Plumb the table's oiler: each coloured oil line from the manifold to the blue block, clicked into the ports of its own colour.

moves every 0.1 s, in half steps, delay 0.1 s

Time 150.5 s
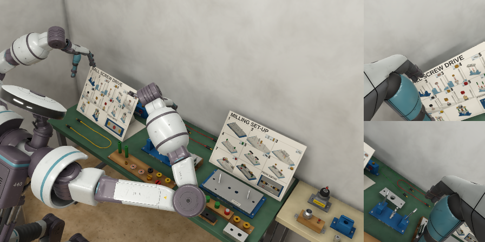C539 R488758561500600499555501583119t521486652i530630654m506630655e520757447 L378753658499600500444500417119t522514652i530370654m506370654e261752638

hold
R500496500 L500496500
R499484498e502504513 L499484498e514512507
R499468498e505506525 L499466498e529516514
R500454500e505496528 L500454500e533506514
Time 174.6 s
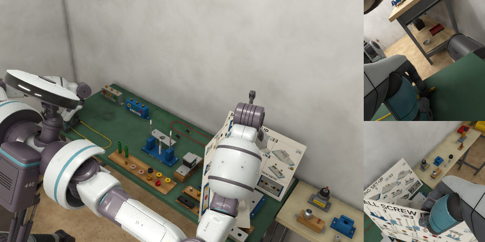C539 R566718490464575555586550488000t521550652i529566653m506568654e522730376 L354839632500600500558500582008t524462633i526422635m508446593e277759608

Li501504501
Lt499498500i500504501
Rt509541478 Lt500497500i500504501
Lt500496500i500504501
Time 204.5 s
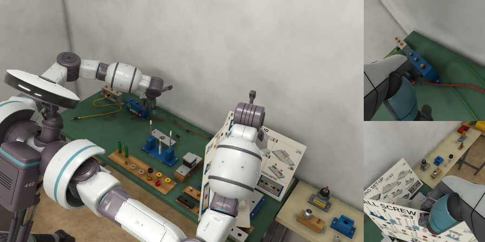C539 R566718490464575556586550488000t522550653i531566653m506567654e522730376 L470814645505599489556488418033t522479640i524405639m508446592e369730625

L614488437507572500500t502509510i498490513e565486478
L618494439506570498500t502509506e565490475
L618498442508566497500t502512503i500490503e564494473
L620502445507564496500t501511501i500490501e561504473
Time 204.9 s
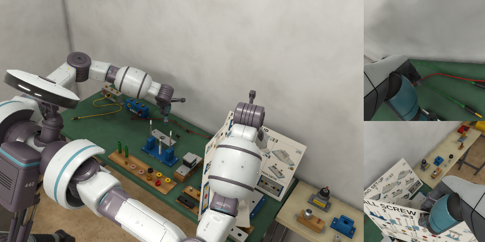C539 R566718490464575556586550489000t522550653i531566653m506567654e522730376 L494812633499600492509492401052t523492653i521393654m509445593e383726620

L619506448507560496500e562510470
L622508451504558495500t498503500e562514467
L621512454504556495500e563520465
L622518459504552495500e567528460
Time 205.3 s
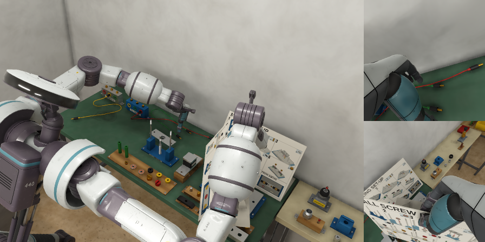C539 R566718490464575555586550488000t522550653i531566653m506567654e522729376 L519813622497600497466496406066t523501654i521384655m509445593e397727614

L622522463504546492500e566536455
L612530470503538493500e566540451
L595536477503530493500e558554454
L563536486501518494500e538562467
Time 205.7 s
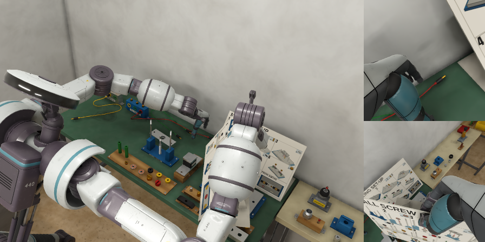C539 R566718490464575555586550488000t522550653i531566653m506567654e522730376 L543818615498600500439498421066t522501654i521384655m509445593e413734604

L533534495e517562482
L509520503e501538494
L499508503501500497500
hold
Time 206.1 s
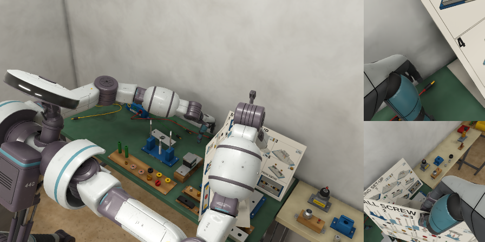C539 R566718490464575555586550489000t522550653i531566653m506567654e522730376 L549823614500600500435500424066t522501654i521384655m509445593e418744599

L500502500
hold
L500502500
Le504478499
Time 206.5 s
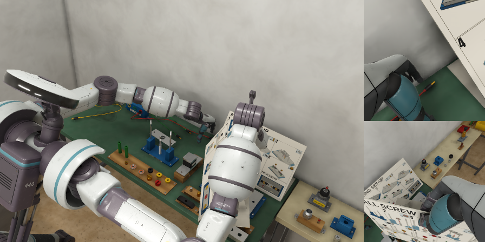C539 R566718490464575556586550489000t522550653i531566653m506567654e522729376 L549823614500600500434500424066t522501654i521384655m509445593e418745599

Le509456496
Le516444492
L501498497e514444488
Le519448485
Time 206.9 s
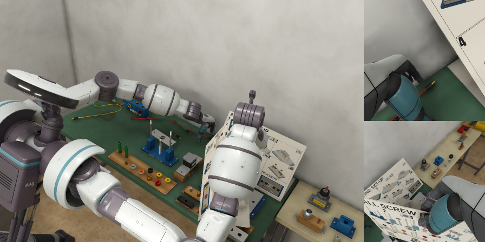C539 R566718490464575556586550489000t522550653i531566653m506567654e522729376 L549823614500600500434500424066t522501654i521384655m509445593e419738598

Le518450483
Le515454483
hold
hold
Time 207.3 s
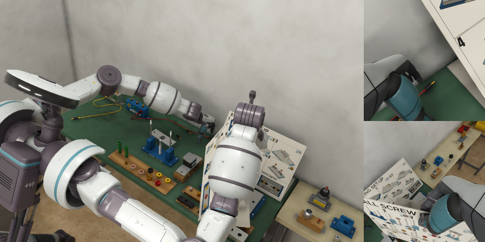C539 R566718490464575556586550489000t522550653i531566653m506567654e522730376 L549823614500600500434500424066t522501654i521384655m509445593e423727595

hold
L501500502t500502500
L509508506500498500500t500499500i501503500e507522496
L518518509500496500500t500495500i501506500e510544490
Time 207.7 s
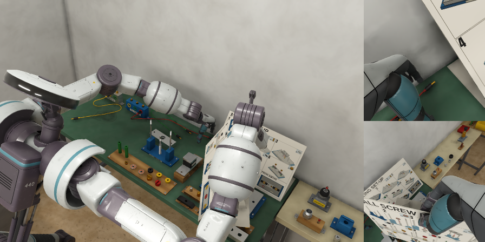C539 R566718490464575556586550489000t522550653i531566653m506567654e522730376 L549823614500600500435500424067t522502654i521384655m509445593e423727594

L520530515t500491500i500509500e510564490
L517536518500498500500t500491499i500510497e512566489
L511536517t499492499i500510492e506560491
L507530510t500493496i502509487e501552494
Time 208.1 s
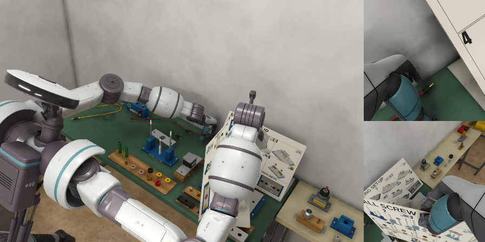C539 R566718490464575556586550488000t522550653i531566653m506567654e522730376 L553829617499600499436499423050t522492653i522397653m509445593e425738592

L501520504t501491489i503509484e497538499
L497510499t502489483i502509489e493526504
L490504490t502491484i502508494e485518513
L484504480t501492491i501508499e479520519
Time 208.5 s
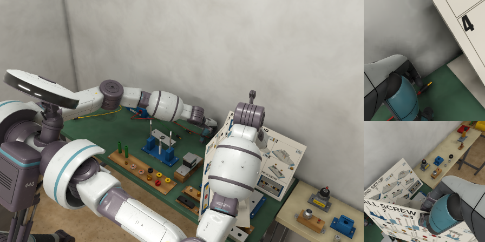C539 R566718490464575556586550489000t522550653i531566653m506567654e522729376 L553833617500600500436500423030t524478639i525410636m509445593e425746592

L479500473t500492497i500505500e472520524
L478500471t500491499i500504500e476524521
L478500471e476522518
L483496475t500498500e483516514
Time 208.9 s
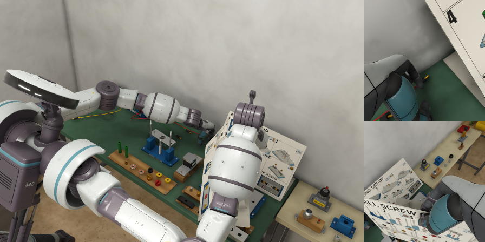C539 R566718490464575556586550489000t522550653i531566653m506567654e522730376 L549833612500600500436500423017t524468633i526417635m509445593e420750596

L493480490t500499500e488514508
L499472503t500503500e495514503
L502470521t501498499i501505499m500500498e494518502
L498480533500498500500t500499500i500501500m500501500e494524502
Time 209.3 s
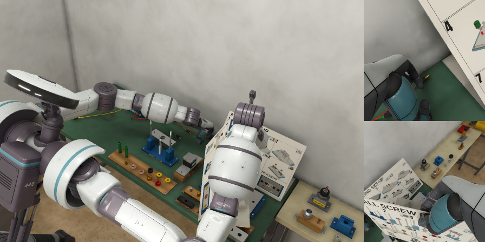C539 R566718490464575556586550489000t522550653i531566653m506567654e522730376 L548829611500600500436500423016t524468633i526418635m509445593e417753598

L495492532t500497499i500502499e497518502
L497502524500498500500t500499500i500498500m500500501e497510499
L499502513
Li500498501
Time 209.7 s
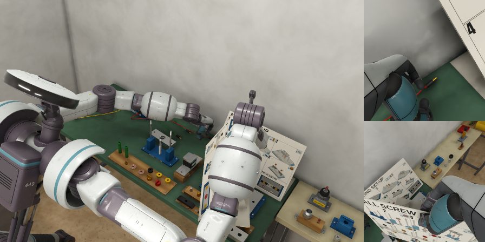C539 R566718490464575556586550489000t522550653i531566653m506567654e522730376 L548828617500600500437500422012t524465633i526420634m509446593e415757599

hold
hold
L508490494t500502500i500498500
L515480487t500506500i499495500
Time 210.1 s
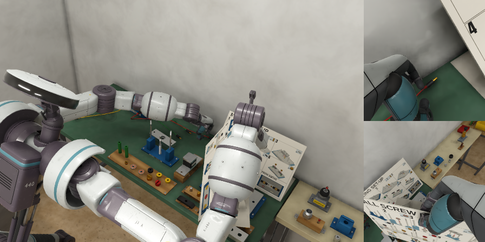C539 R566718490464575556586550489000t522550653i531566653m506567654e522729376 L548828616500600500437500422013t524465633i526418635m509446593e415757598

L519478485t500509502i499492500
L514482488t499510503i498490502
L508490494t496510508i497490508
Lt496510512i497490512
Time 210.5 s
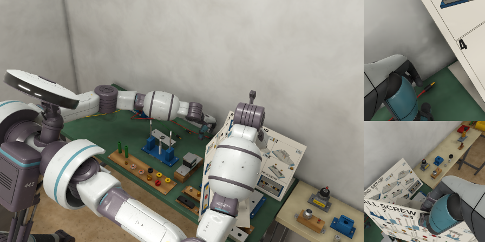C539 R566718490464575556586550489000t522550653i531566653m506567654e522729376 L551824614500600500437500422028t524476636i524408637m509446593e418755596

Lt498509514i498490516
Lt502510511i499494510
Lt503510506i500491505
Lt502510502i500490501e504488502
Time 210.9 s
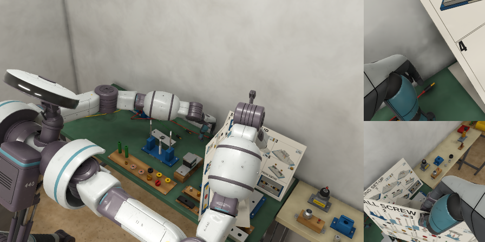C539 R566718490464575556586550489000t522550653i531566653m506567654e522729376 L551824614500600500437500422048t522489652i521395654m509446593e419755596

L501498497t500509500i500490500e507468503
Lt499507500e511446502
Lt498504500e514436500
Le515434497
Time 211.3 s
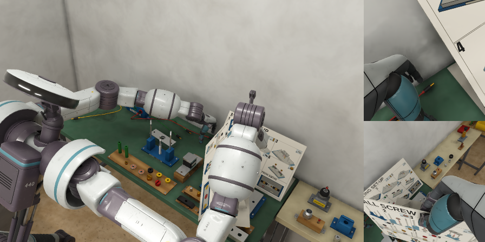C539 R566718490464575556586550489000t522550653i531566653m506567654e522729376 L551824614500600500437500422064t522500653i521384654m509446593e420749596

Le514432493
Le518434488
Le522438483
Le521440478
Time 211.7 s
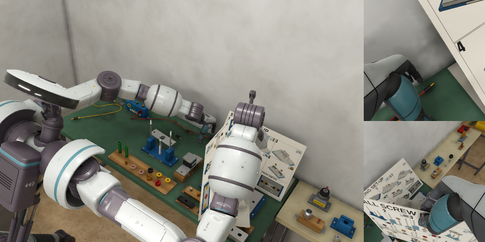C539 R566718490464575556586550489000t522550653i531566653m506567654e522729376 L551824614500600500437500422065t521501653i521384654m509446593e423735595

L500498500e524444474
Le526448470
Le525448466
Le527450462
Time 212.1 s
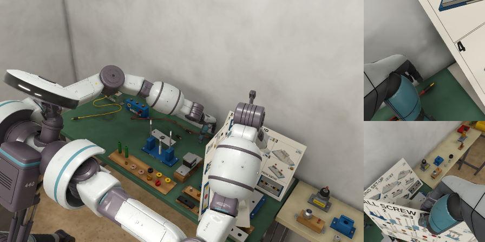C539 R566718490464575556586550489000t522550653i531566653m506567654e522729376 L551824614500600500437500422065t521501653i521384654m509446593e427724590

Ri498471484m501482490 Le530454458
Le529458457
Rm502484491 Le529464457
Rm505487493 Le523472463
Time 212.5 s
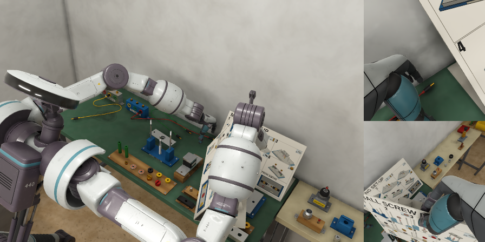C539 R566718490464575556586550489000t522549653i529566653m502565653e522730376 L551824614500600500437500422065t521501653i521384654m509446593e433714582

Re499498498
hold
Rm501484491
hold
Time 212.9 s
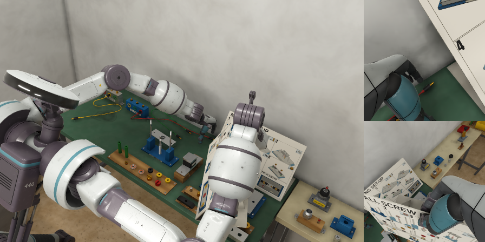C539 R566718490464575556586550489000t523549653i530566653m507566654e522730376 L551824614500600500437500422065t521501653i521384654m509446593e435711577

hold
Rt506540479m499483490 L504508502
Re501498502 L506518506501498502500e502530506
L508530509e500544510
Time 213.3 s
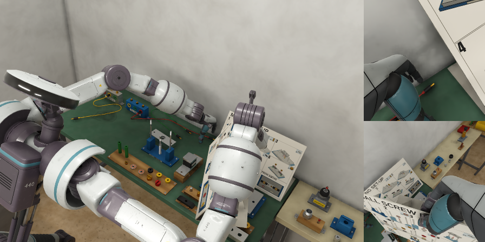C539 R566718490464575556586550489000t523549653i530566653m508566654e522730376 L551824614500600500437500422065t521501653i521384654m509446593e435711577

L508534512e496550515
Re500500500 L504534509e493544514
L501526504e498534511
L495524496e495524511
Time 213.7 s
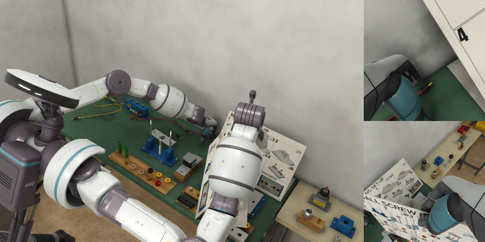C539 R566718490464575556586550489000t523549653i530565653m507566653e522729376 L553831616499600500438500422065t521501653i521384654m509446593e435721580

L496510493e494506509
L489504483e487494513
L479502473e480490523
L474498469e476488528
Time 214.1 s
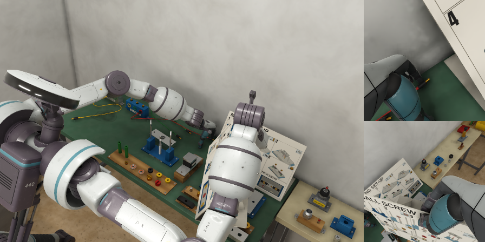C539 R566718490464575556586550489000t523549653i530565653m507566653e522730376 L551834613499600500438500422065t521501653i521384654m509446593e434724582

L473500467e474494530
L475500466e476498528
Rt506541479m500484491 L481496472e476500526
L489482483e476504526
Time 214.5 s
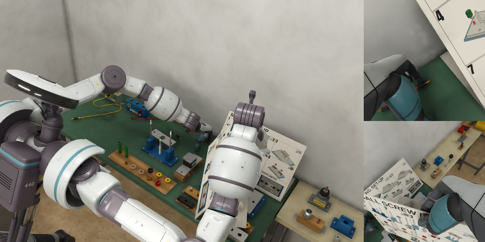C539 R566718490464575556586550489000t523549653i530566653m507566653e522730376 L546833607500600501438500422065t521501653i521384654m509446593e429722588

L498468497e478508525
L509452513e478516525
L513454520e483526521
L510470518e486518515
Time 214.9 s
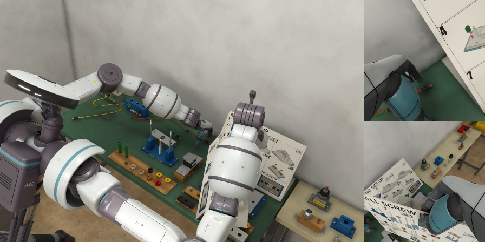C539 R566718490464575556586550489000t523549653i530565653m509566653e522730376 L546826607499600501438500422065t521501653i521384654m509446593e424723593

L504488507
L502500499
hold
L501500502t500497500i500503500
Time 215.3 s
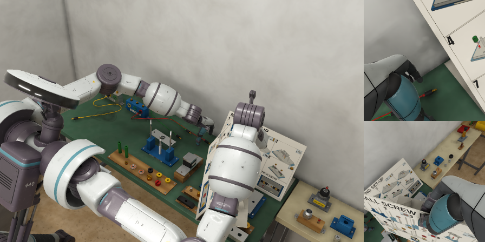C539 R566718490464575556586550489000t522549653i530565653m509566653e522730376 L547823609499600500438500422065t521501653i521384654m509446593e423726595

L500502510500504500500t500494500i500507500
L501502523499510498500t500491500i500509500e487522516
L503502537501516497500t500490500i500510497e476538526
L504504545501518497500t501490496i501510492e476548526
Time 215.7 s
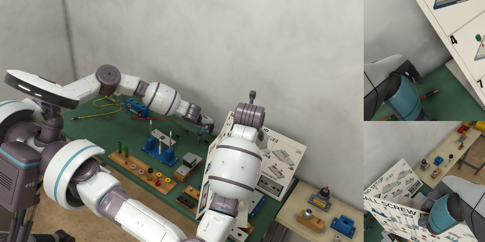C539 R566718490464575556586550489000t522549653i530565653m509566653e522730376 L548824612500600500434500424054t521493653i521392654m509446593e422727596

L503506539499516498500t502489489i502510487e483540518
L502504532499512498500t502490483i502509484e489530512
L503500515t501493485i502509489e493520507
L501500504502502499500t501493491i502509495e495508503
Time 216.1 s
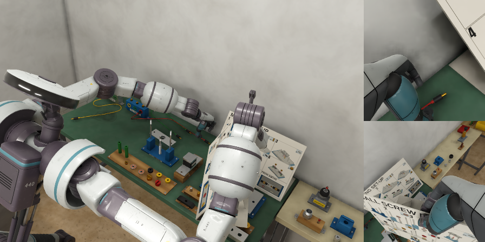C539 R566718490464575556586550489000t522549653i530565653m509566653e522730376 L548824619500600500427500432032t524478639i524407637m509446593e418735600

Lt500492496i501509499
Lt500490499i500505500
Li500504501
Lt501500500i500502500
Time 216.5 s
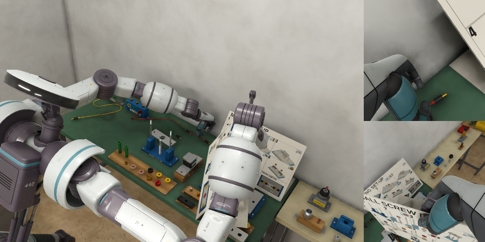C539 R566718490464575556586550489000t522549653i530565653m509566653e522730376 L548824619501600500427501432017t524468633i526417635m509446593e417736600

Lt501499498i502509497m500500498e507472493
Lt500503500i500501500m499500500e519452485
Lt500498501i500498501m500500501e526442478
L501500497t500498501m500500501e524446474
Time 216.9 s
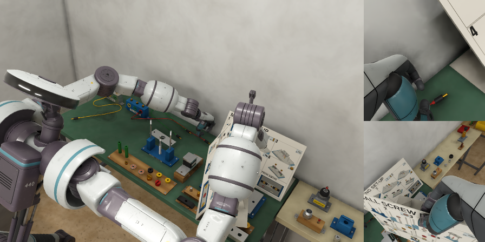C539 R566718490464575555586550489000t522549653i530565653m509566653e522730376 L548825619501600501427501432014t524468633i526421635m508446592e419731599

Le523448473
Le523452470
L500498500e527452465
Le526456463
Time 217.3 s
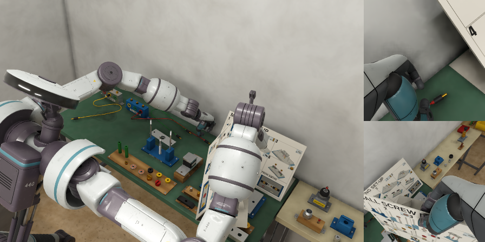C539 R566718490464575556586550489000t522549653i530565653m509566653e522730376 L548825619501600500427501432013t525466633i526418635m508446593e424721593

Rt507542478 Le527462462
Le526466463
hold
hold
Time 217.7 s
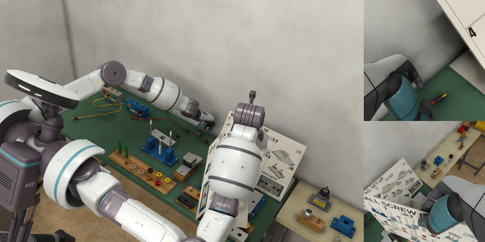C539 R566718490464575556586550489000t523549653i530565653m509566653e522730376 L548825619501600500427501432013t525466633i526418635m508446593e429713586

hold
hold
hold
L502512496
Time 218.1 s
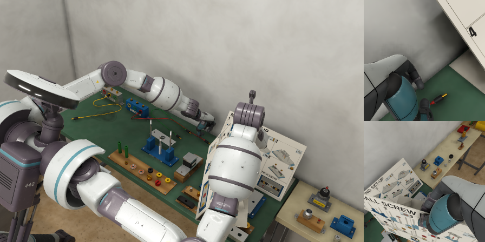C539 R566718490464575556586550489000t523549653i530565653m509566653e522730377 L548824619501600500427501432013t525466633i526418635m508446593e430712585

L504528495e500534510
L506546491498498501500e497558517
L507552496e496564515
L504554495e500560510
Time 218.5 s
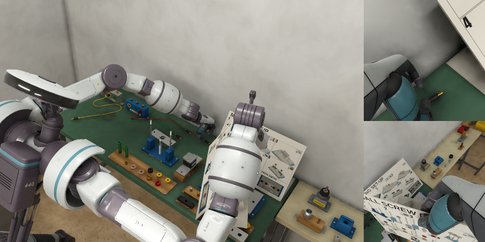C539 R566718490464575556586550488000t523549653i530565653m509566653e522729376 L549831618500600500427500431013t525466633i526418635m508446593e430718586

L503538498e497546509
L501530497e494538509
L499522498e496530508
L498512501e496516505
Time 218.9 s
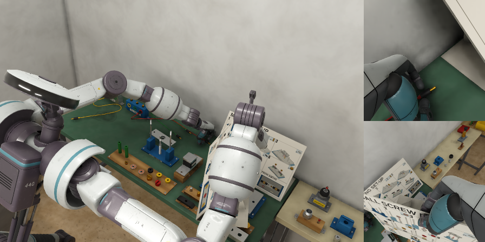C539 R566718490464575556586550489000t523549653i530565653m509566653e522730376 L550839617500600500427500431013t525466633i526418635m508446593e429729588

L500504500500500500500
L500504500i499499500
hold
Lt500498500i500501501
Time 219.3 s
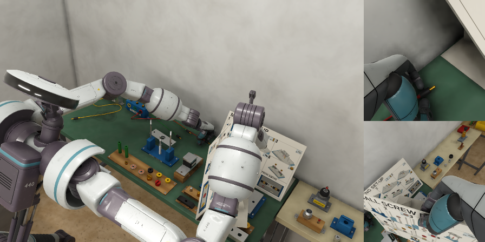C539 R566718490464575556586550489000t523549653i530565653m509566653e522730376 L550839617500600500427500431013t525466633i526419634m508446593e429731589

Lt499495500i500504501
Le494510506
Lt500497500i501504500
Li500505500
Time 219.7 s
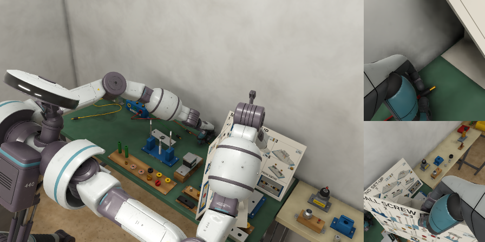C539 R566718490464575556586550489000t523549653i530565653m509566653e522730376 L550839618500600500427500431007t524461633i526422635m508446593e428731589

L499504498t500499500i500504501
Lt500497500i500504501
Lt500496500i500504501
Lt500496500i500504501
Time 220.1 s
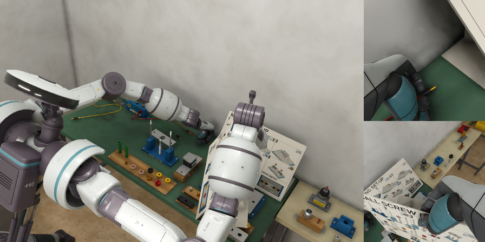C539 R566718490464575556586550489000t523549653i530565653m509566653e522730376 L550839618500600500428500431002t524459633i527427635m508446593e428732590

Lt501493496i501507496m500500498
Lt502485491i503514491m500501496
Lt503478487i504520487
Lt503480489i504519489m500500496
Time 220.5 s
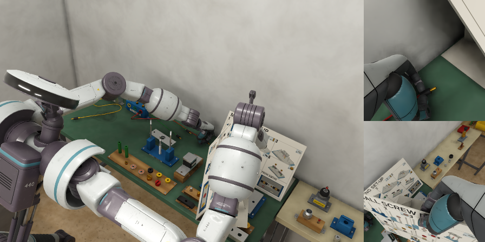C539 R566718490464575556586550489000t523549653i530565653m509566653e522730376 L550840618500600500428500431000t524457632i527430634m509446590e428732590

Lt504479489i504520488m500500496
Lt505480490m500500496
Lm500500496
hold
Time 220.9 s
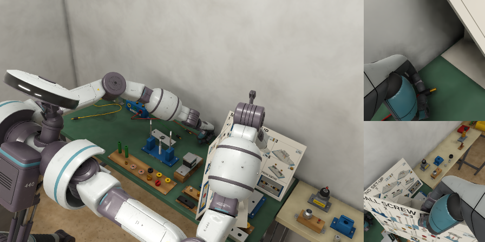C539 R566718490464575556586550489000t523549653i530565653m509566653e522730376 L550840618500600500427500431000t523456631i527430634m509446585e428732590

Lm500500496
hold
Lm500499497
hold
